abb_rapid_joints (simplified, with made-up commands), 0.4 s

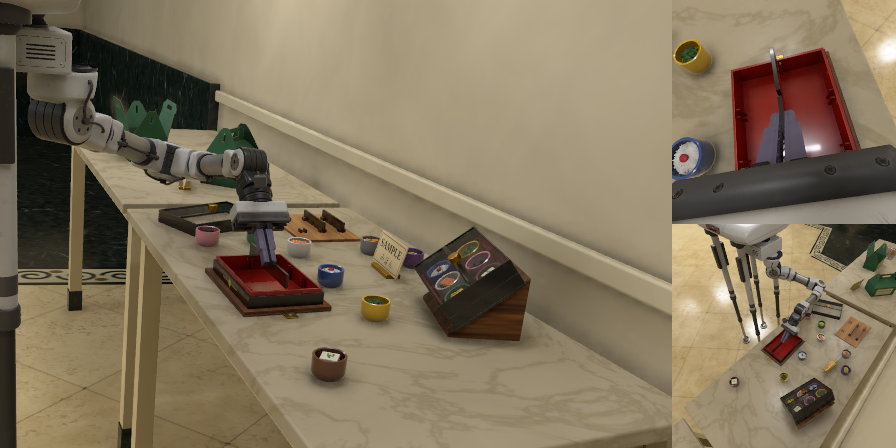R joints -40 69 89 125 100 60 9, 590 -314 69, -2 -69 -72, -100 3 0, 4. Torso joints 608. Base. Camera -16 -1669 543, 47 85 -25, 88 -46 11
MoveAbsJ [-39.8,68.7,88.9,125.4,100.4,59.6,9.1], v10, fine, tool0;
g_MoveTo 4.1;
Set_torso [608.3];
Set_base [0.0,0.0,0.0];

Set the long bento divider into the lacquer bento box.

MoveAbsJ [-40.7,66.8,92.2,124.5,102.8,57.9,10.8], v80, fine, tool0;
g_MoveTo 0.0;
Set_base [-0.1,-0.1,0.0];
